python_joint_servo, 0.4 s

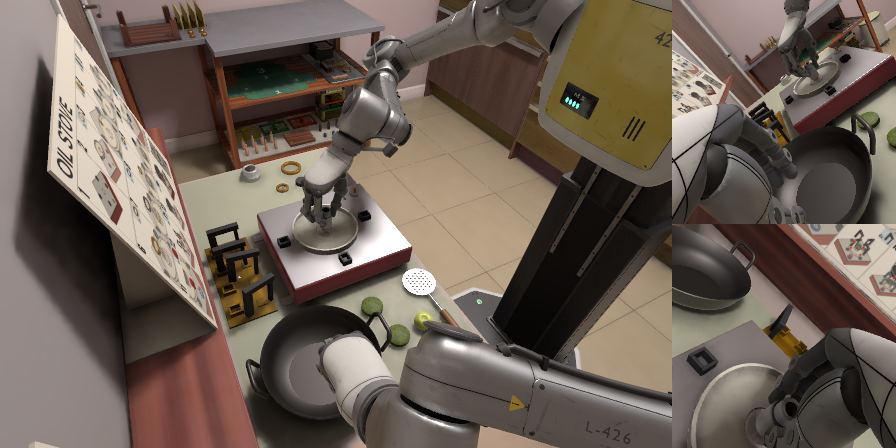R joints 21 56 -47 130 22 -69 54, 532 -231 108, 2 1 -100, 97 25 2, 19, tips 16 32 134, 26 67 135, 6 68 135, -11 47 60. L joints 55 48 -51 86 110 -62 -57, 666 141 158, 0 -20 -98, 1 98 -20, 26, tips 15 -30 134, 25 -71 135, 7 -72 135, -11 -43 71. Torso joints 793. Base. Camera 799 350 699, -32 -64 -69, -90 44 1
right.servo_j([0.359, 0.980, -0.816, 2.277, 0.380, -1.213, 0.948])
right.gripper.move(0.019)
right.move_thumb(0.016, 0.032, 0.134)
right.move_index(0.026, 0.067, 0.135)
right.move_middle(0.006, 0.068, 0.135)
right.move_ring(-0.011, 0.047, 0.060)
left.servo_j([0.964, 0.833, -0.891, 1.496, 1.921, -1.082, -0.989])
left.gripper.move(0.026)
left.move_thumb(0.015, -0.030, 0.134)
left.move_index(0.025, -0.071, 0.135)
left.move_middle(0.007, -0.072, 0.135)
left.move_ring(-0.011, -0.043, 0.071)
torso.move(0.793)
base.move(0.000, 0.000, 0.000)

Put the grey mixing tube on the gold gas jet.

right.servo_j([0.360, 0.976, -0.818, 2.270, 0.378, -1.211, 0.946])
right.gripper.move(0.004)
right.move_thumb(0.012, 0.052, 0.127)
right.move_index(0.024, 0.056, 0.132)
right.move_middle(0.006, 0.059, 0.131)
left.move_thumb(0.015, -0.029, 0.133)
